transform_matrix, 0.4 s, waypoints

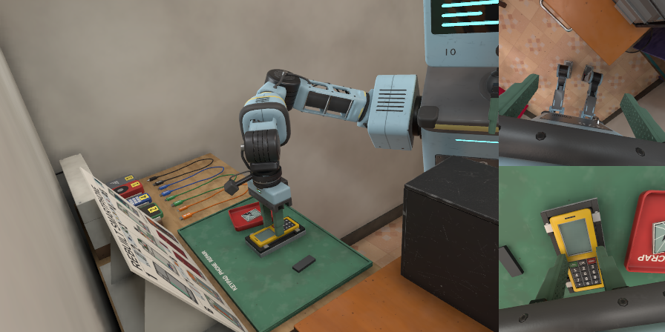R 530 -437 887, 2 0 -100, -50 -87 -1, 38. L 361 41 1093, 0 0 -100, 0 -100 0, 110. Base. Camera 1171 -60 1427, -75 -49 -45, -47 87 -15
right matrix: 0.865 -0.501 0.017 0.530 -0.501 -0.866 -0.002 -0.437 0.016 -0.007 -1.000 0.887; gripper: 0.038
left matrix: 1.000 0.001 0.002 0.361 0.001 -1.000 -0.003 0.041 0.002 0.003 -1.000 1.093; gripper: 0.110
base: 0.000 0.000 0.000

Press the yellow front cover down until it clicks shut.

right matrix: 0.866 -0.501 0.006 0.530 -0.501 -0.866 0.006 -0.438 0.002 -0.008 -1.000 0.876
left matrix: 1.000 0.001 0.000 0.364 0.001 -1.000 -0.002 0.040 0.000 0.002 -1.000 1.093
base: 0.000 0.000 0.001
